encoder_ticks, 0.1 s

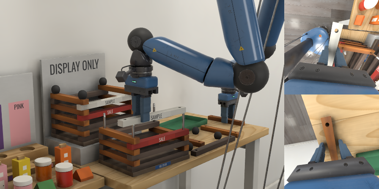R joints 35 21 52 0 -73 -35, 453 -478 816, 0 0 -100, 0 100 0, 46. L joints 21 -22 133 0 -112 -116, 277 289 1002, 0 0 -100, 100 -10 0, 23. Torso joints 830. Base. Camera -595 1233 1323, 66 -72 -19, -74 -68 -1
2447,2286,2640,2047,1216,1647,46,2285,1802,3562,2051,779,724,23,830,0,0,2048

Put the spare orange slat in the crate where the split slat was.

2447,2287,2635,2047,1220,1648,6,2285,1802,3562,2051,778,724,0,830,0,0,2048
